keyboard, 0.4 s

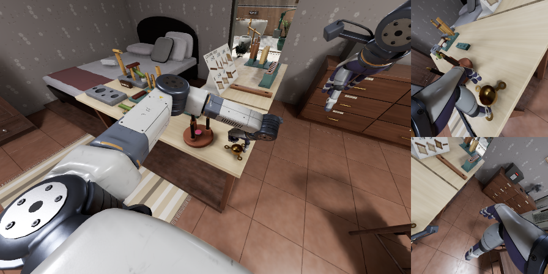R 375 219 379, 0 100 0, 50 0 86, 96, tips 15 -12 123, 21 106 124, 4 106 125, -13 107 122, -28 104 102. L 157 497 433, -1 100 1, 53 1 -85, 72, tips 15 -3 125, 24 -90 125, 7 -90 126, -10 -40 66, -21 -39 59. Camera 561, 0 72 69, 100 0 0

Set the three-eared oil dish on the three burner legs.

L> d1 f9 x1
